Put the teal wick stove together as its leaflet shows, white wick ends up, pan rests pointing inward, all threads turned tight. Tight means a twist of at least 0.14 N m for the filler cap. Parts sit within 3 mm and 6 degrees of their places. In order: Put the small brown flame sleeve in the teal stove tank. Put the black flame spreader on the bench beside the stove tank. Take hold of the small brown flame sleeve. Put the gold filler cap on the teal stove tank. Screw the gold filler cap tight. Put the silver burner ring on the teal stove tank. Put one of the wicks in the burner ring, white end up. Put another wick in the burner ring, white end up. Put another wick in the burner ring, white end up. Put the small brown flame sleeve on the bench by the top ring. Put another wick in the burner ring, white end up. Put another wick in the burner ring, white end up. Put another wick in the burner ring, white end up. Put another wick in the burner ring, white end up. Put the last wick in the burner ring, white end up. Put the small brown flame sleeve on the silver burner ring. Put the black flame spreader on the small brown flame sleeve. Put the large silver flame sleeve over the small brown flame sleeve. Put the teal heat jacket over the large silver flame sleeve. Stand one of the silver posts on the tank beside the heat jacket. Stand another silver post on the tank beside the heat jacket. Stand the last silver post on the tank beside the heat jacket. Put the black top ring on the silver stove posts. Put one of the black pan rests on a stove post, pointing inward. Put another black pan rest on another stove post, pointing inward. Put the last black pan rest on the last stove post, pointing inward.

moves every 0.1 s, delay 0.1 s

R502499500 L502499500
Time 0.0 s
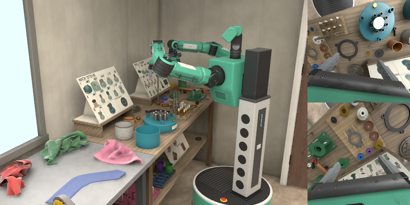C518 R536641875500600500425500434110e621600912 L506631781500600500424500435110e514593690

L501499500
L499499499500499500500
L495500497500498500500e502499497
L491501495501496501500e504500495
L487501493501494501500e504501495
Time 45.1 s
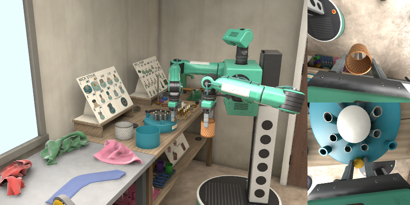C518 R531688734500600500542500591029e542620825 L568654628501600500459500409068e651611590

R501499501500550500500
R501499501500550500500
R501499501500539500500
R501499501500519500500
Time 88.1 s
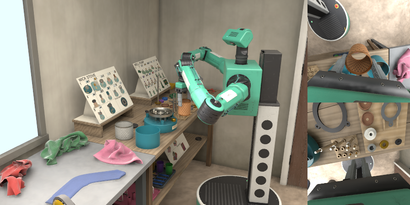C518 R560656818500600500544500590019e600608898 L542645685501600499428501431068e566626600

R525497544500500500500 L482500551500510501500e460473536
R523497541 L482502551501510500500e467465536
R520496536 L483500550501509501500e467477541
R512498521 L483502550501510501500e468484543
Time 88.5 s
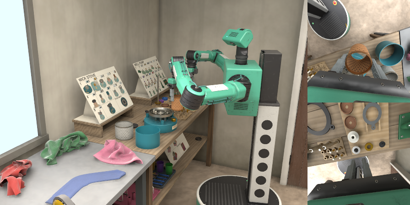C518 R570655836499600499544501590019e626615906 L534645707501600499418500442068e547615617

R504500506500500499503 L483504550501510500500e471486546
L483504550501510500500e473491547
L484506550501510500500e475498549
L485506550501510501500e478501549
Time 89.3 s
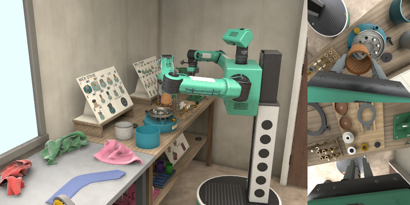C518 R572655840500600499544501590022e633616907 L519651752501600498405500469068e524609659

L487513549501510501500
L489515548501509500500
L489518548501509500500e498509548
L489520547501509500500e501508546
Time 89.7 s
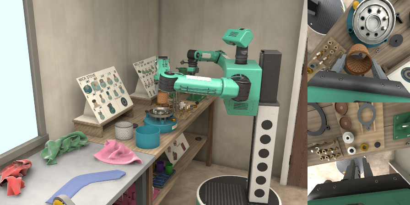C518 R571655840500600499544501590022e633616907 L514657775501600498402500483068e520612681

L489523546501509501500
L490527544501509501500
L491529542501508500500
L492534538501507500500
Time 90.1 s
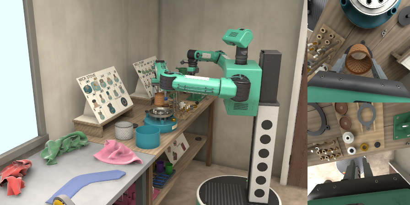C518 R571655840500600499544501590022e633617907 L509668795500600498400500496068e522617702

L493537534501506500500
L495536525501505500500
L497531515501504501500
L498519505
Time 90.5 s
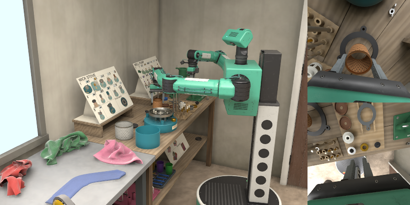C518 R571655840500600499544501590022e633617907 L506684809500600498400501505068e526626718

L499506500501500500500
hold
hold
hold
hold
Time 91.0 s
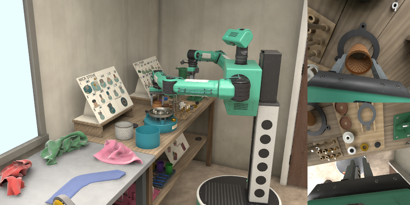C518 R571655840500600499544501590022e633617907 L506687810500600498400500505068e526629720

R501499498 L501499497
R501498497
L500499497
hold
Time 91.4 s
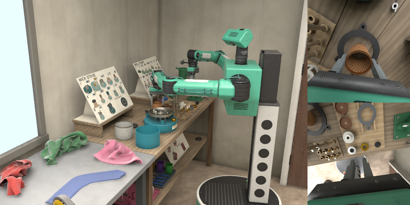C518 R571655840500600499544501590022e633616907 L506687810500600498400500505068e526629720

L501499499
hold
L501500499
L501502498
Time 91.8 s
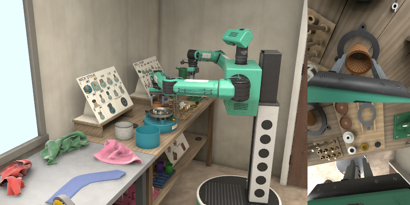C518 R572655840500600499544501590022e633616907 L506687809500600498400500505068e526629719

L501504498
L501505499
L501504499
L501502499
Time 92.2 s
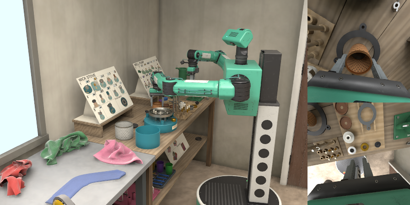C518 R571655840500600499544501590022e633616907 L506689809500600498400500505068e526630719

hold
hold
hold
L501499499500500500511
hold
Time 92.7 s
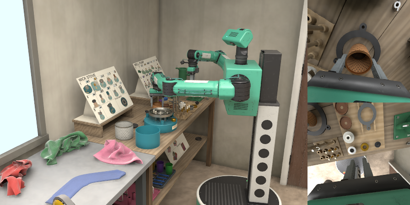C518 R571655840500600499544501590022e633616907 L506690809500600498400500505068e526630719

hold
hold
L501490499
L501473499
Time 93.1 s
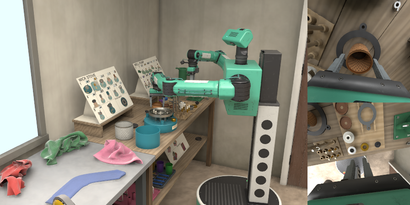C518 R571655840500600499544501590022e633616907 L506690809500600498400500505079e526630719

L501458498
L500449498
L500447494500501500500
L501451486500503499500e498474491
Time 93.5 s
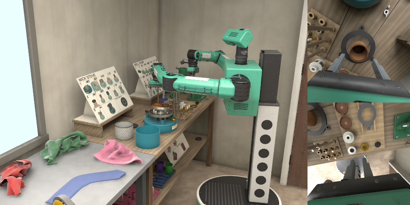C518 R572655840500600499544501590022e633616907 L505671809500600498400500505079e526623719

L501459475500505499500
L501470463500507499500
L501482453499509498500
L501490446499510498500e490500453
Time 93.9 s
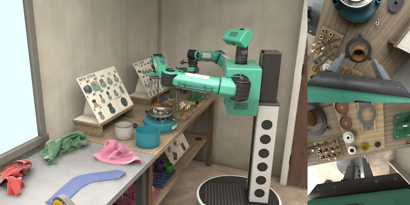C518 R572655840500600499544501590022e633616907 L506655797501600498401501514079e523614709

L501496443499511498500e492502449
L501498442499512498500e495504449
R501500499 L501498442499512497500e499501447
L501498443499511497500e503491448
